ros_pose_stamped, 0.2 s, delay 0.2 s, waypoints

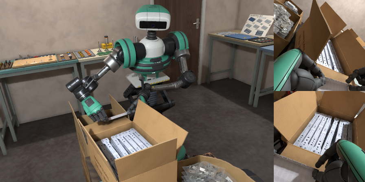R 457 -489 932, -3 43 -90, 100 6 0, 0, tips 15 38 125, 16 58 125, 6 44 74, -10 40 66, -22 39 59. L 446 -361 923, 15 -97 -21, -98 -18 11, 0, tips 15 -43 124, 16 -53 125, 6 -45 63, -10 -43 56, -22 -41 51. Base. Camera 1391 -742 1483, -83 38 -40, 44 90 -5
right_pose: {position: {x: 0.4574, y: -0.4890, z: 0.9316}, orientation: {x: -0.668, y: -0.711, z: -0.149, w: 0.162}}
right_gripper: {position: 0.0000}
right_thumb: {thumb_x: 0.0150, thumb_y: 0.0377, thumb_z: 0.1247}
right_index: {index_x: 0.0158, index_y: 0.0583, index_z: 0.1253}
right_middle: {middle_x: 0.0062, middle_y: 0.0437, middle_z: 0.0744}
right_ring: {ring_x: -0.0098, ring_y: 0.0404, ring_z: 0.0657}
right_little: {little_x: -0.0216, little_y: 0.0393, little_z: 0.0592}
left_pose: {position: {x: 0.4463, y: -0.3613, z: 0.9227}, orientation: {x: 0.619, y: -0.471, z: 0.453, w: 0.436}}
left_gripper: {position: 0.0000}
left_thumb: {thumb_x: 0.0148, thumb_y: -0.0426, thumb_z: 0.1242}
left_index: {index_x: 0.0164, index_y: -0.0526, index_z: 0.1254}
left_middle: {middle_x: 0.0063, middle_y: -0.0452, middle_z: 0.0632}
left_ring: {ring_x: -0.0102, ring_y: -0.0431, ring_z: 0.0556}
left_little: {little_x: -0.0218, little_y: -0.0415, little_z: 0.0510}
base: {forward: 0.0000, left: 0.0000, turn_left: 0.000}

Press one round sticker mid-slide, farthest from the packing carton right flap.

right_thumb: {thumb_x: 0.0151, thumb_y: 0.0437, thumb_z: 0.1246}
right_index: {index_x: 0.0166, index_y: 0.0518, index_z: 0.1254}
right_middle: {middle_x: 0.0066, middle_y: 0.0436, middle_z: 0.0737}
right_ring: {ring_x: -0.0097, ring_y: 0.0406, ring_z: 0.0658}
right_little: {little_x: -0.0217, little_y: 0.0396, little_z: 0.0591}
left_pose: {position: {x: 0.4464, y: -0.3613, z: 0.9227}, orientation: {x: 0.620, y: -0.471, z: 0.453, w: 0.435}}
left_thumb: {thumb_x: 0.0168, thumb_y: -0.0565, thumb_z: 0.1191}
left_index: {index_x: 0.0185, index_y: -0.0395, index_z: 0.1203}
left_middle: {middle_x: 0.0063, middle_y: -0.0452, middle_z: 0.0630}
left_ring: {ring_x: -0.0105, ring_y: -0.0426, ring_z: 0.0557}
left_little: {little_x: -0.0214, little_y: -0.0414, little_z: 0.0510}
base: {forward: 0.0001, left: -0.0001, turn_left: 0.000}
